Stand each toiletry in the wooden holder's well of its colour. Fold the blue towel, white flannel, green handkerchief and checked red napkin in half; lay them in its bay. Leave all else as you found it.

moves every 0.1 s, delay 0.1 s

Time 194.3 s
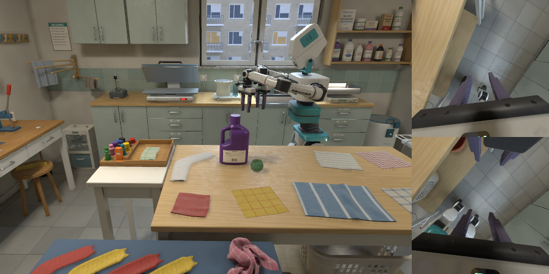C522 R605627714500600500443500582050e614567788 L574628693500600499443500582050e616570633

B470500500
B475500500
B480500500
B485500500
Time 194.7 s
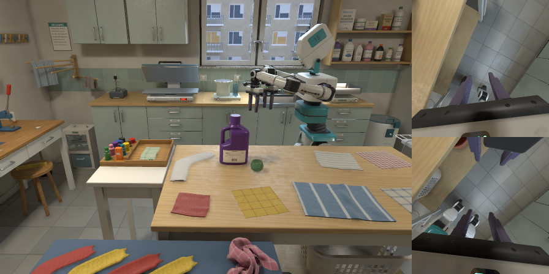C522 R618627714500600500443500582050e628567788 L587628692500600499443500582050e630570633

B490500500
B495500500
hold
hold
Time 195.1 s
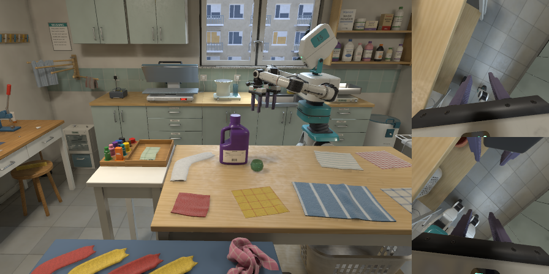C522 R622628714500600500443500582050e633567788 L590628692500600499443500582050e635570633

hold
hold
hold
B500500502
B501500507
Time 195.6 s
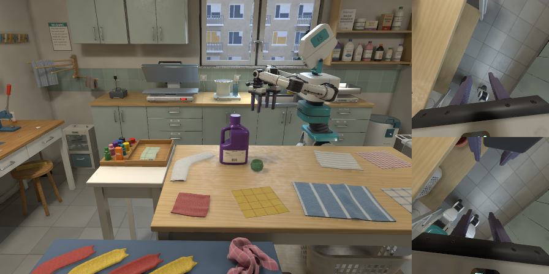C522 R621628714500600500443501582050e633567788 L590628692500600499443500582050e634570633

B502500515
B503500522
L500500499 B504500529
R500500499 L500500499 B504500536
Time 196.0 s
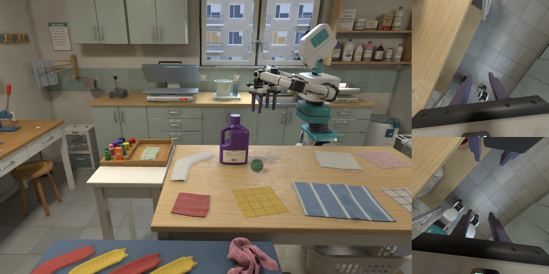C522 R621628710500600500439501579050e629567784 L591628687500600499440500580050e638570629

L500500499 B505500542
B506500548
B507501554
B507501559
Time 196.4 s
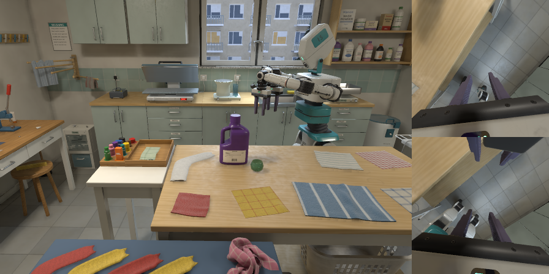C522 R621628697500600500430501571050e620567772 L594628671500600499430500571050e648570620

B508500564
L501500499 B508500569
R500500500 B509501572
B510501575
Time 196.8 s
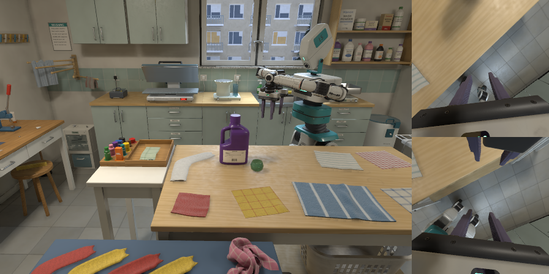C522 R625628678500600500417501556050e609567752 L603628647500600499417500556050e666570607

B510501578
B509501580
B510501580
B510500581
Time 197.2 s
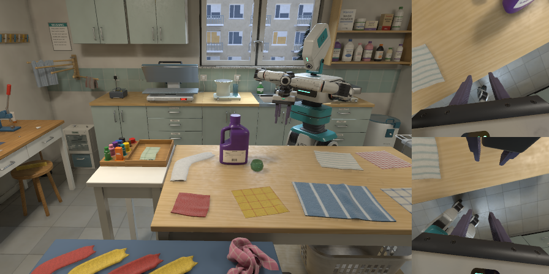C522 R634628656501600500406501534050e601567724 L620628621500600500406500535050e691570598

B510500581
B510501581
B510501580
B509501577
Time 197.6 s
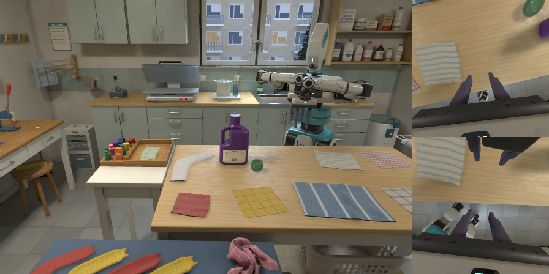C522 R648628637501600500400501510050e599567694 L644628600500600500401500510050e719570595

B509501574
B509500571
B509500568
B508501563
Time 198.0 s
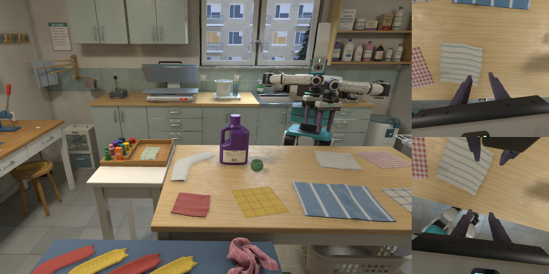C522 R666628623500600500401500486050e605567667 L671628585500600500401500487050e744570598

B507501558
B506500553
B506500548
L499500500 B505500541
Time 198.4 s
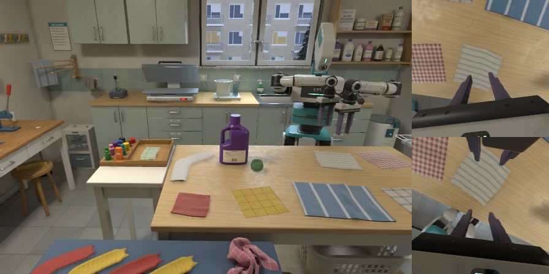C522 R682628615500600500405500468050e614567647 L694628579500600500405500469050e764570605

L499500500 B504500534
B503500528
B503500521
R499500500 B502500514
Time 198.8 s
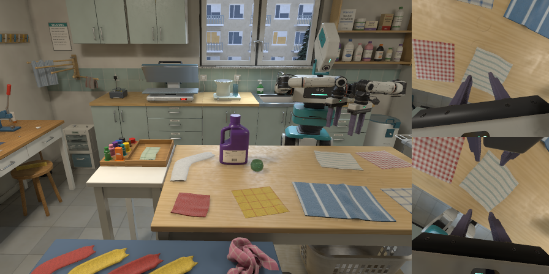C522 R692628611500600500409500458050e621567636 L708628577500600500409500458050e774570610

L499500500
L499500500
hold
hold
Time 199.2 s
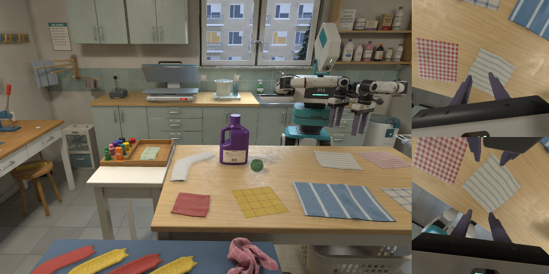C522 R694628611500600500410500456050e623567633 L711628577500600500410500456050e776570612

hold
R501503500500502500500 L498503499500502500500
R501506499500504500500 L495506497500504500500
R502511498500507500500 L493511494500507500500
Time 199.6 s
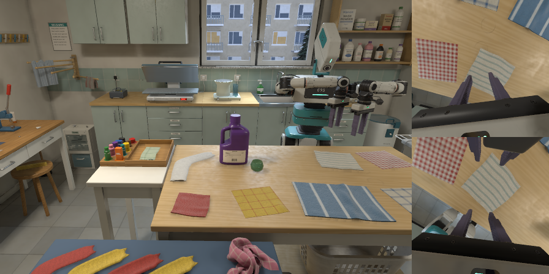C522 R694628611501600500410501457050e623567633 L710628577500600500410500457050e776570611

R503515497500510500500 L490514492500510500500
R504517497500511500500 L488517491500511500500
R504518498500512500503 L487518491500512500503
R503518497500512500500 L488518490500512500500
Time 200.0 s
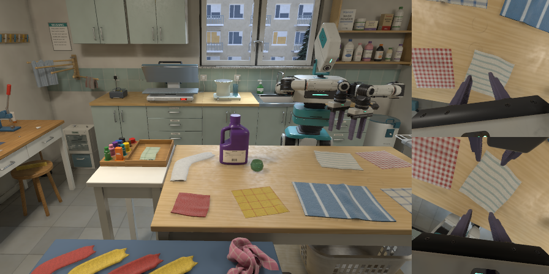C522 R696634610500600500405500470050e624569632 L706634573501600500405501470050e771573610

R503519497500512500500 L488518490500512501500
R504519497500513500500 L487518490499512501500
R504518497500513500500 L487519490499512500500
R504518497500512500500 L487519491500513500500
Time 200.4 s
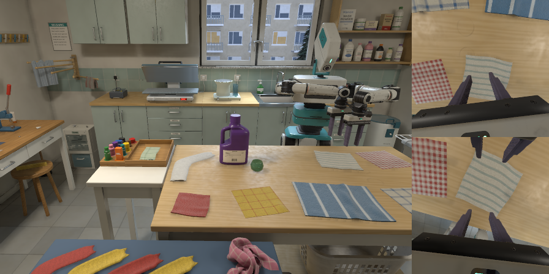C522 R697643608500600500401500489053e626573631 L700643569500600500401500489053e764578608

R504519497499512500500 L488519491500513500500
R503520498499512500500 L489519491499512500500
R503521499500512500500 L490521493499511500500
R502523498500509500500 L491523494500509501500
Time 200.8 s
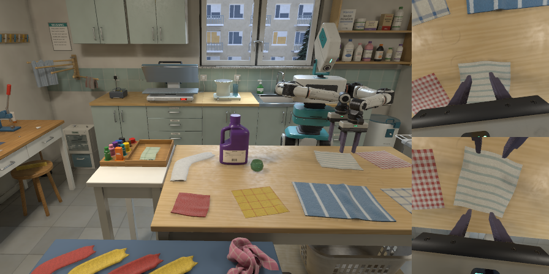C522 R699651607500600500400500508053e628577630 L695651565501600500400501508053e757582607

R502524498500506500500 L494524495500506501500
R501524499 L496524496
R501524499 L497524498499501500500
R501522500 L498522499
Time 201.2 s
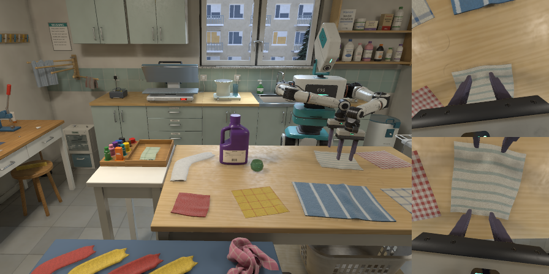C522 R700662607500600500402500518053e629582629 L692662563500600500402500518053e752588607

R501518500 L500517499
R500512500 L500512500
R500508500 L500508500
hold
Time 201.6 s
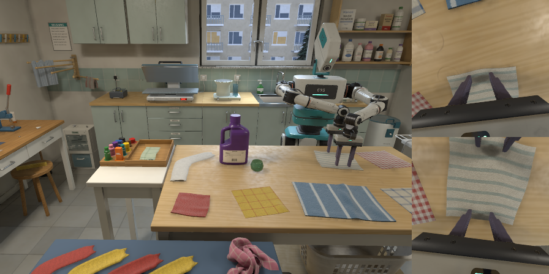C522 R700670607500600500402500518053e630587629 L692670563500600500402500518053e751592607

L500501500
hold
hold
R500501500 L500501500
hold
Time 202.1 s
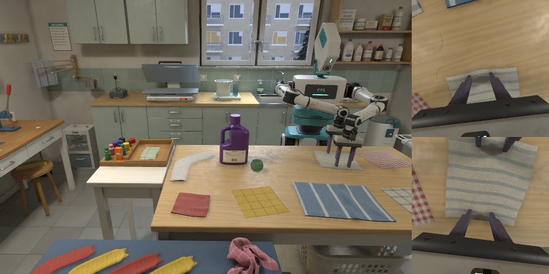C522 R700671606500600500402500518053e630587629 L692671562500600500402500518053e751593607

R500501500 L500501500
R500501500 L500502500
R500502500
L500501500
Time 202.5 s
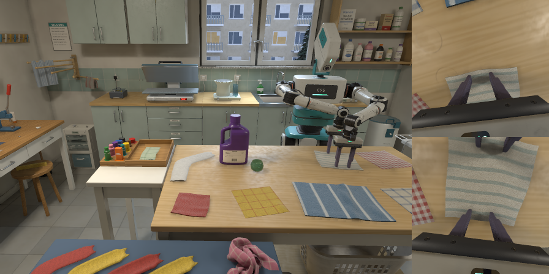C522 R700671606500600500402500518053e630587629 L692672562500600500402500518053e751593607

R500501500 L500501500
R500502500
L500502500
hold
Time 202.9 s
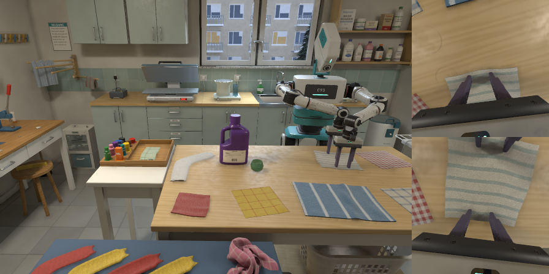C522 R700672606500600500402500518053e630588629 L692672562500600500402500518053e751593607

R500502500 L500502500
hold
R500502500500501500492 L500502500501500500492
hold
L500503500500500500500
hold
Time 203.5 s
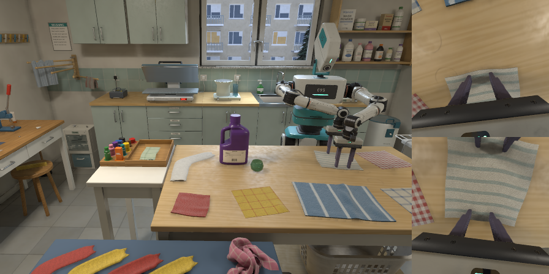C522 R700672606500600500402500518053e630588629 L692672562500600500402500518049e751593608

hold
R499503500 L500502500
hold
R499502500
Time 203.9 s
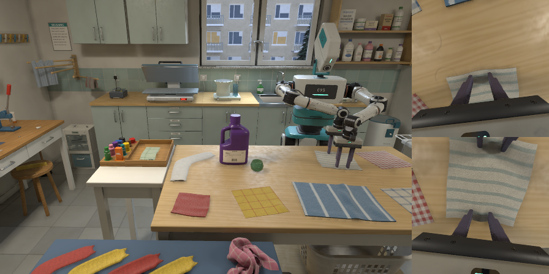C522 R700672606500600500402500518045e630588629 L692672563500600500402500518045e751593608

R499502500500500500494 L501503500500500500494
hold
L500502500
R500503500
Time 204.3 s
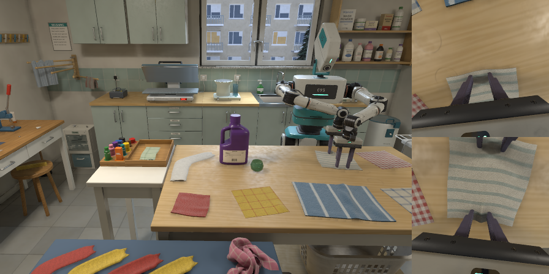C522 R700672606500600500402500519039e630588629 L692672563500600499402500518045e751593608

hold
L501503500
R500502500500500500492 L501503500501500500492
hold
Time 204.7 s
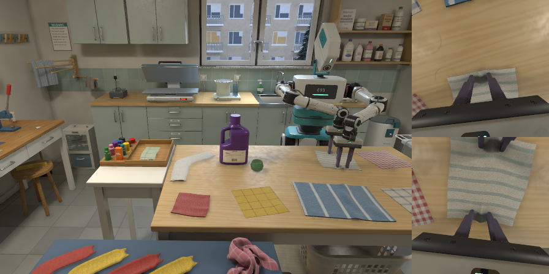C522 R700672606500600500402500519039e630588629 L692672563500600500402500518032e751593608

L500503500
hold
hold
R499503500
R499503500501499500494 L500503500500500500494
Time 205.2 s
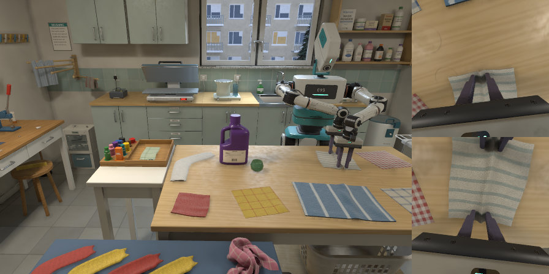C522 R700672606500600499402500519032e630588629 L692672563500600500402500518031e751593608

hold
hold
R500502500
hold
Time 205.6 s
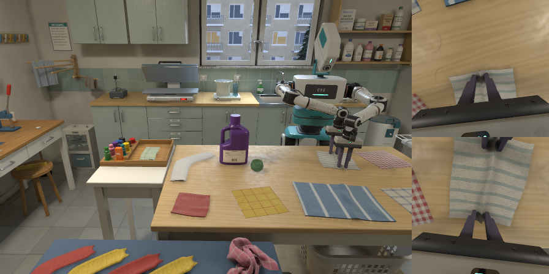C522 R700672606500600500402500518026e630588629 L692672563500600500402500518026e751593608

hold
R499503500500500500492 L500503500500500500492
hold
hold
R500502500
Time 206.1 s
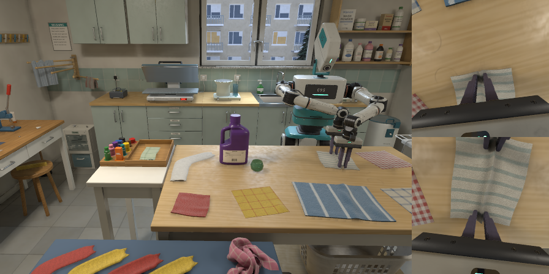C522 R700672606500600500402500518018e630588629 L692672563500600500402500518018e751593608

hold
hold
R500503500500500500494 L501503500500500500493
hold
hold
